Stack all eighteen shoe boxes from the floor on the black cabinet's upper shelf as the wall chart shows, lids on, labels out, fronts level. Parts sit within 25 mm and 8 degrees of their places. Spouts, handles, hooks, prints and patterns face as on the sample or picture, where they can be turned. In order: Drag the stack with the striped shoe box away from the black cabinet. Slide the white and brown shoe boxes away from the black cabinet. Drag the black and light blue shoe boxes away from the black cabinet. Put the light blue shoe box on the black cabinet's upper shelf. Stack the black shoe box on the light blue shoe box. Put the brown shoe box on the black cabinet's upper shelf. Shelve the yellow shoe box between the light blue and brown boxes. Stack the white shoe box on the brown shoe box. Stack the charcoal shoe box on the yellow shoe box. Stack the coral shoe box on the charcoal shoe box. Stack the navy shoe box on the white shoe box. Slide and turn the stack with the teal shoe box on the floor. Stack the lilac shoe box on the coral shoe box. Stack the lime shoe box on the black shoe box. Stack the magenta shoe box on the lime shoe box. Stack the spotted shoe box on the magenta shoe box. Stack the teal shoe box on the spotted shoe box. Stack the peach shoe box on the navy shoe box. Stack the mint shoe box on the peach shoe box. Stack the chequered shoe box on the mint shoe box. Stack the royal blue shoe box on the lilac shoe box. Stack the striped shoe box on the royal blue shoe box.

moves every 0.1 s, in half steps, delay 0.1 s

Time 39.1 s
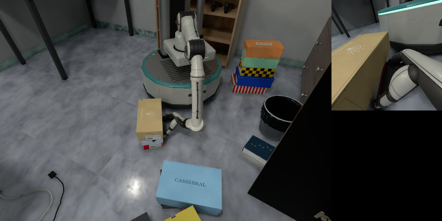C543 R489752469429571499499500600130t521490676i530642678m506642678r482643673l461643648e536622490

hold
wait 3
B499498500
B499497500
B499495500
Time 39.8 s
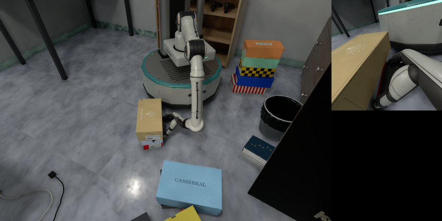C543 R489752469429571499499500600130t521490676i530642678m506642678r482643673l461643648e535622490

B498494500
B498493500
B498492500
B498491500
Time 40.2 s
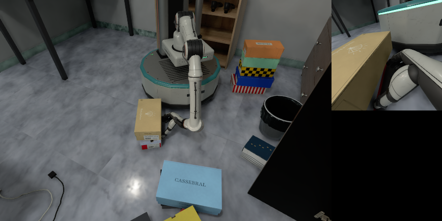C543 R486752469429571499498500600130t521490676i530642678m506642678r482643673l461643648e533622490

Rt501501500 B497490500
B497490500
Rt502502501 B497490500
B497490500
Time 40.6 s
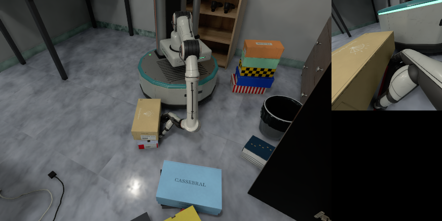C543 R482752469429571499498500600130t521490676i530642678m506642678r482643673l461643648e529622490

B497491500
B498492500
B498493500
B498494500
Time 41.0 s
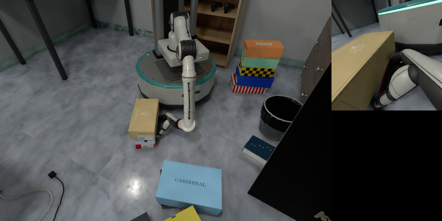C543 R478752469429571499499500600129t522491677i530642678m506642678r482643673l461643648e524622489

Rt501500500 B499495500
B499497500
hold
hold
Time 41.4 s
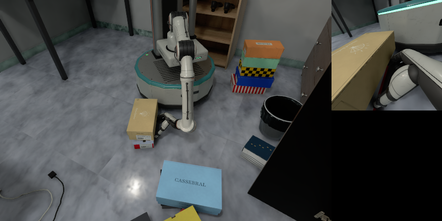C543 R476752469429571499499500600129t522491677i530642678m506642678r482643673l461643648e522622489

B500498500
Rt501500499 B499497500
B499495500
B498494500
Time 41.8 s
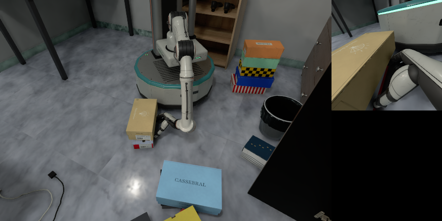C543 R475752469429571499499500600129t522491677i530642678m506642678r482643673l461643648e521622489

Rt500499500 B498492500
B498492500
B498491500
B497491500
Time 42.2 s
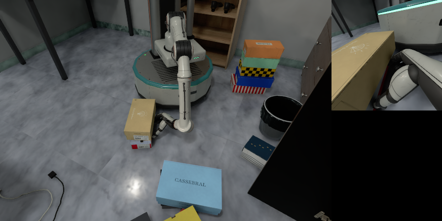C543 R472752468429571499499500600130t522490676i530642678m506642678r482643673l461643648e518622489

B497490500
B497490500
B498490500
Rt500501501 B498491500
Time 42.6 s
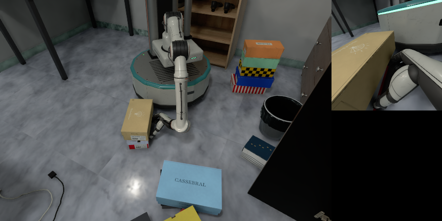C543 R467752468429571499499500600130t521490676i530642678m506642678r482643673l461643648e514622489

Ri501500500 B498492500
B498493500
B498494500
B498496500
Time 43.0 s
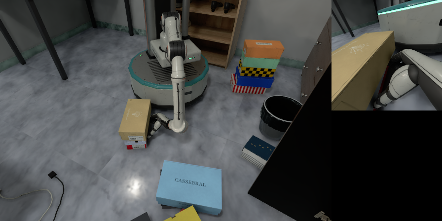C543 R464752468429571499499500600129t521491677i530642678m506642678r482643673l461643648e510622488

B499497500
hold
Rt501500499
B499499500
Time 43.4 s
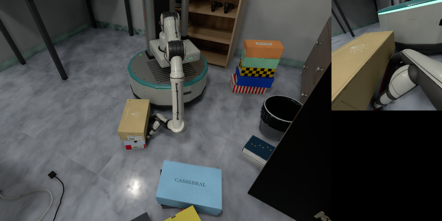C543 R462752468429571499499500600129t521491677i530642678m506642678r482643673l461643648e509622488

B499497500
B499495500
B498493500
Rt500500501 B498492500
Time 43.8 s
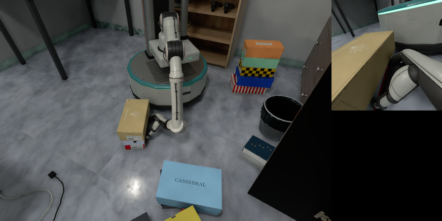C543 R461752468429571499499500600130t521491676i530642678m506642678r482643673l461643648e507622488

Ri499500500 B498492500
B498491500
Rt501501500 B497490500
B497490500
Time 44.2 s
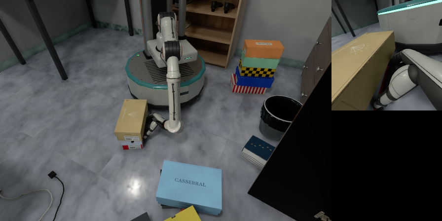C543 R457752467429571499499500600130t521490677i529642678m506642678r482643673l461643648e504622488

Ri501500500 B497491500
B497491500
Rt501500500 B497491500
B498492500
